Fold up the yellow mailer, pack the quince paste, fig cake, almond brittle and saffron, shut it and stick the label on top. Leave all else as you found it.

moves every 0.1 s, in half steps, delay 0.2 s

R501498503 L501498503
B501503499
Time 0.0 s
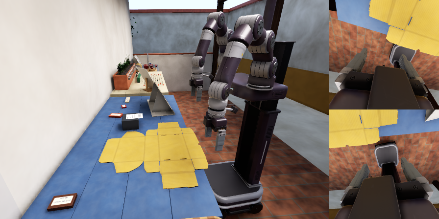C522 R550587508501600501482499598094e579470534 L553600402500600500482500598094e584487431

B503512497
L503498499 B505525494
B508537492
R504500490 B510547490
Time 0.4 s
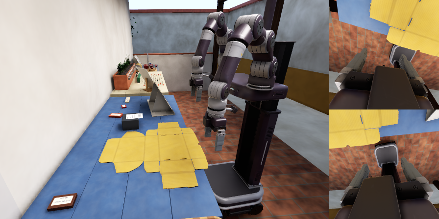C522 R550587507501600500483500598094e578471533 L552600400500600499482501598094e583487429

B512555488
B514560486
B515562485
B514561486
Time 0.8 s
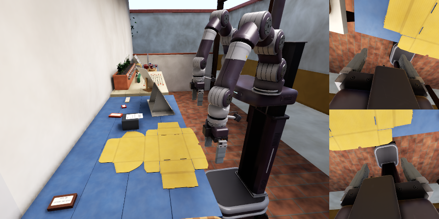C522 R549587487501600501486499599094e578471515 L547600380500600500486500599094e580487411

B513558487
B511551488
B509543490
B507533492
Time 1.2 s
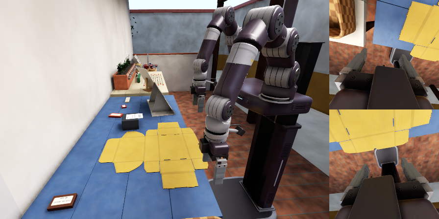C522 R546587464501600501490499599094e576471491 L540601358500600500490500599094e574487387

B505521495
R502498505 B502509498
hold
hold
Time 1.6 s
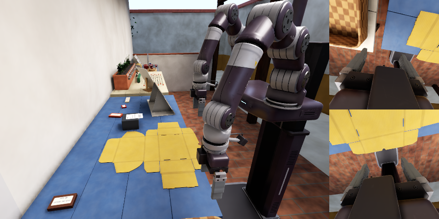C522 R544587453501600501492499600094e575470478 L536601347500600500492500600094e570487374

hold
hold
hold
hold
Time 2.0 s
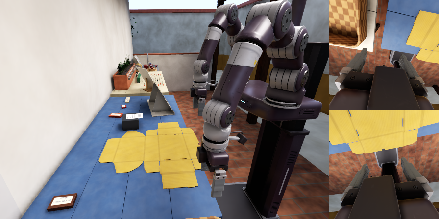C522 R545587454501600501492500600094e575470477 L537600348500600500492500600094e570487374

hold
hold
R503504504 L501502503
R502516501e498520499 L502516501e498520499
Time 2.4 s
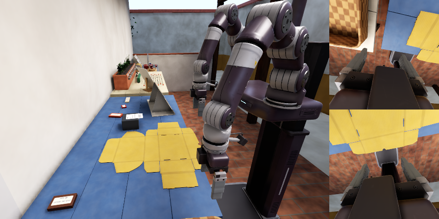C522 R545587454501600501492499600094e575471477 L536600348500600500492500600094e570487373

R500532500e500536500 L502532501e500536500
R502540501e502544501 L502540501e502544501
R501534503e502538501 L502534501e500538500
R503522504e500526500 L503522504e500526500
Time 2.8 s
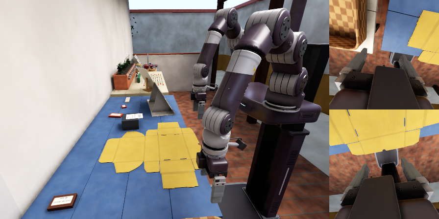C522 R545592454501600501492499600094e575474477 L536606347500600500492500600094e570491373

hold
hold
R502500501
L502498501
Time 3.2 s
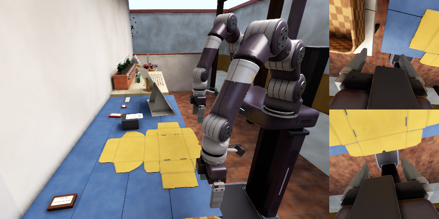C522 R545596454501600501492499600094e575480477 L536610348500600500492500600094e570496373

hold
R495510520497500501462 L501504525502500501462
R481534555493500501500 L500516574506500501500
R468552585491500500500 L497524615509500500500
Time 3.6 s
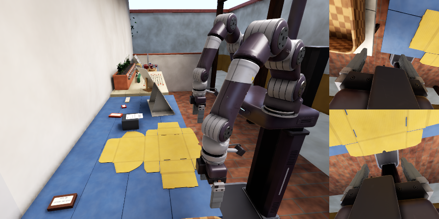C522 R544596454501600501492500600094e575480477 L536610348500600500492500600094e570496373

R463560595490500502500 L498528631509500500500
R461560595492500503500 L499530630508500502500
R463560595 L501530626
R464560596 L500530623
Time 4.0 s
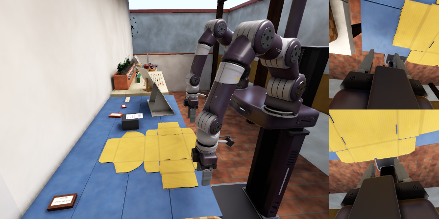C522 R538608471501600493492507599056e566485484 L536615371500600505492495600056e566496382

R464560596 L499530625
R478566588 L509540615
R506578568 L528558591
R523578543 L536566557
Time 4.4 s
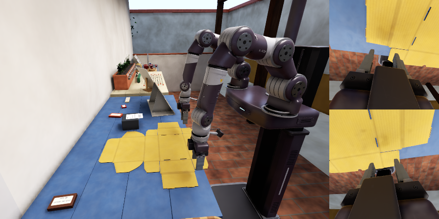C522 R530621490501600492492508599056e555495496 L535623397499600506492494599056e560499396

R518562518 L526558524
R506544505 L511544505
R503534499 L503534499
R500524500 L500524500
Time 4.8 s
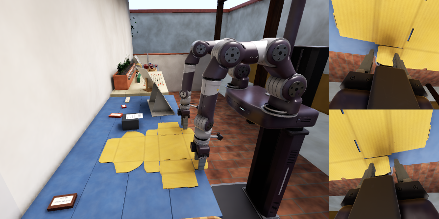C522 R533635498501600492492508599056e551509503 L541635407499600507492493599056e557509405

hold
hold
R502506487 L495508509
R505502478 L491502518
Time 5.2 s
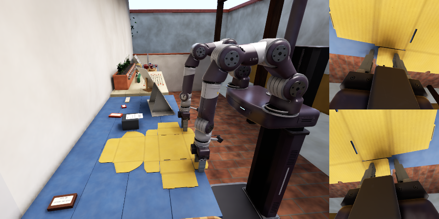C522 R533638498500600494492506599055e549513502 L541637407498600505492495600055e556512405

R504500475 L490500520
R501498480 L490498515
R496492489 L493492510504500500500
R496484494 L495484506
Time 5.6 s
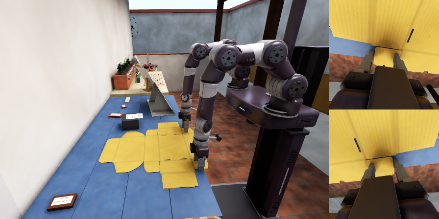C522 R534638495500600494492506599057e549512500 L540637410499600505491494599057e555512407

R501472494 L498472508
R503464490 L499462511
R505456482 L500456518
R505452473 L498454526
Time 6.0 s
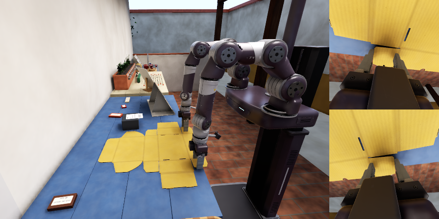C522 R534635494500600494492506599058e550510499 L539634410499600506491494599058e556509408

R505452464492498498500 L498454535507500499500
R505456455487498498500 L497456546513500502500
R506464445485500499500 L495462554517500502500
R505472437483500498500 L495472563518502500500
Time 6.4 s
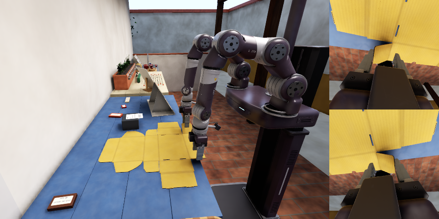C522 R534625489501600492491508599059e553501497 L539624415499600508491492599058e558501411

R507486429479500496500 L493488571520500501500
R508500423477500497500 L493502575521500502500
R507520425477500497500 L492520572522500500500
R507538434478500495500 L494538564522500500500
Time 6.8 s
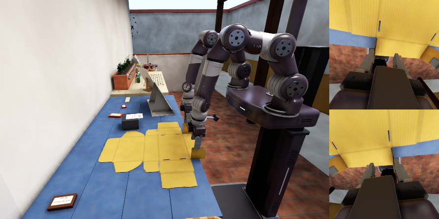C522 R535619476501598482492518598056e559497493 L538618428497598518491482598055e563496415

R504554457481498497500 L496554543520500501500
R498554477484500501500 L495554522517500502500
R502544492488500501500 L500546509513500502500
R503536499491500500500 L504536502508500502500
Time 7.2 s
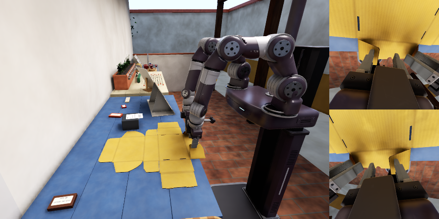C522 R536627465503595470492531595056e560505490 L537626440498595531491469595056e563505419

R502526501 L503526499
R502512505 L503512495499500502500
R499474529511500501500 L504474471488500501500
R493444557523500503500 L504444444477500497500
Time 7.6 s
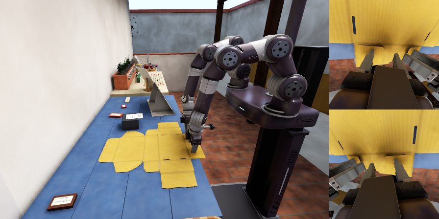C522 R536634464503594465492535593055e558514491 L537633440497594535492465593055e562513417

R478452570534500504500 L491454426468500497500
R467484573538500504500 L480484420462500496500
R441506560530500502500 L452506431468500497500
R409510537517500502500 L418512449
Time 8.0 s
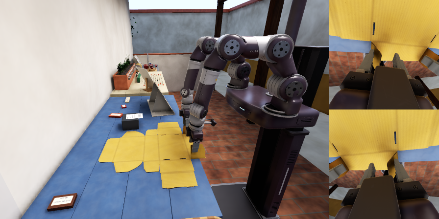C522 R533626476502598482491518598056e557504492 L536625428498598518491481598056e561504416

R391510525 L398512457
R388508526 L396508454497500501500
R391508530 L397508452
R390508531 L397510450
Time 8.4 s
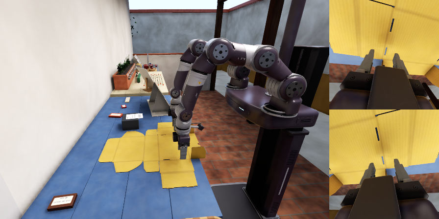C522 R514629484502600492491508599056e546507493 L518628417500600508491492599056e551507413

R387510532 L396512449
R387510532 L394512448
R413516525 L419518461
R457530514 L461530480
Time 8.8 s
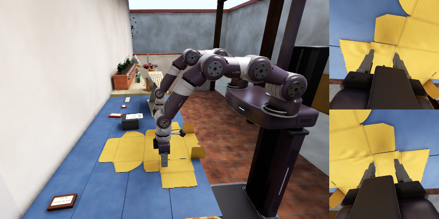C522 R491631490502600492491508599056e538520498 L496630407500600508491492599056e545520407

R490534506 L492534494
R501528503 L503528499
R500518500 L502518501
hold
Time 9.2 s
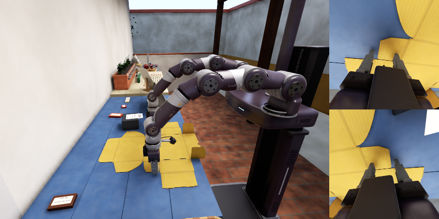C522 R482637493501600492491508599056e535533501 L488637403500600508491493599056e542534404

R501506498 L502508501
hold
L502508501
R500504496 L501506507
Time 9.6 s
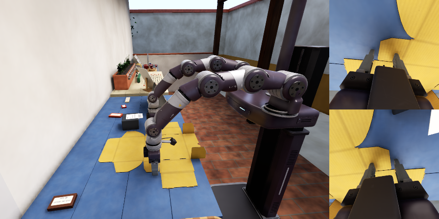C522 R482638493501600493491507599056e534535500 L488637402499600506491494599056e542536404

R502502487 L498502517
R502500483 L498500521
R502500483497502501500 L499500520
R502496487 L502496514
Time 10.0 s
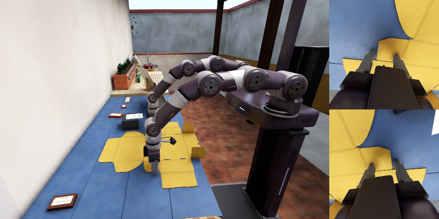C522 R482639492501600494491506599057e534535500 L488637404499600506491494599056e542536405

R504490493 L503488508
R504478493 L502478505
R505468491 L503468508
R505460487 L502460514
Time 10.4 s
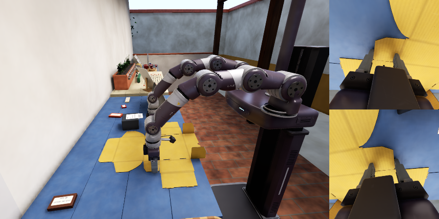C522 R482638491501600493492507599058e535534499 L488636406499600506491494599057e542534406

R505454478 L502454523
R505450469496500500500 L500452531504502500500
R507452459491500500500 L499454542509502500500
R507460450487498498500 L499460551513500500500
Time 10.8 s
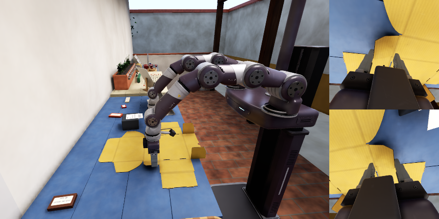C522 R482629488500600493492507599058e536528498 L487628408499600506491494599058e543528407

R507468443484498496500 L497468559515500501500
R508480435481500497500 L498480566518500500500
R509494426480500499500 L497494572520500501500
R509512424479500498500 L496510574521500502500
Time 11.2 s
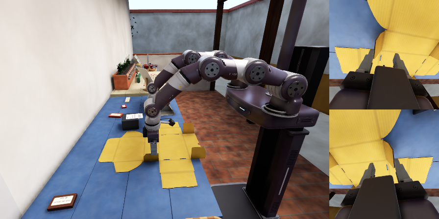C522 R483620478501599486492514599057e537521495 L487619418499599514492486599057e544522410

R509530429479500498500 L496528570521500502500
R508548445481500497500 L497546555520500501500
R505562469484500496500 L500562531516500499500
R501550485487500500500 L499550515513500502500
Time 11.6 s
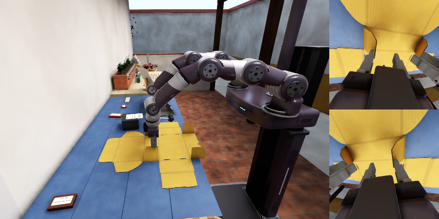C522 R485622464502596473492527596056e538523490 L486621433498596527492473596056e543523415

R505540496490500502500 L504540505510500503500
R507530499493500501500 L506530501508500502500
R504520502 L504522500
R501494516504500500500 L505494487496500500500
